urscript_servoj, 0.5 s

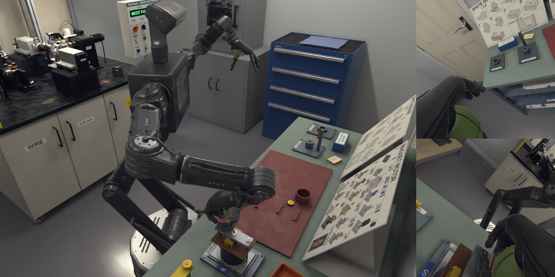R joints 99 78 -109 81 111 -113 -150, 315 -504 112, 0 -1 -100, -91 42 0, 6, tips 18 32 106, 18 63 108, 6 43 74, -10 40 66, -21 39 59. L joints 80 83 -38 137 90 -97 52, 333 302 306, 0 0 -100, -100 0 0, 96, tips 15 12 123, 21 -106 124, 4 -106 125, -13 -107 122, -28 -104 102. Torso joints 439. Base. Camera 376 -1083 775, -13 84 -53, 99 15 -1
servoj([1.7347, 1.3575, -1.9026, 1.4149, 1.9317, -1.9780, -2.6219]) # right
rq_move(239) # right
set_thumb([0.018, 0.032, 0.106]) # right
set_index([0.018, 0.063, 0.108]) # right
set_middle([0.006, 0.043, 0.074]) # right
set_ring([-0.010, 0.040, 0.066]) # right
set_little([-0.021, 0.039, 0.059]) # right
servoj([1.4004, 1.4445, -0.6685, 2.3879, 1.5744, -1.7012, 0.9010]) # left
rq_move(0) # left
set_thumb([0.015, 0.012, 0.123]) # left
set_index([0.021, -0.106, 0.124]) # left
set_middle([0.004, -0.106, 0.125]) # left
set_ring([-0.013, -0.107, 0.122]) # left
set_little([-0.028, -0.104, 0.102]) # left
set_torso([0.439])
set_base([0.000, 0.000, 0.0000])

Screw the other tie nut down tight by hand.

rq_move(250) # right
set_index([0.019, 0.055, 0.108]) # right
set_base([0.000, 0.000, 0.0001])
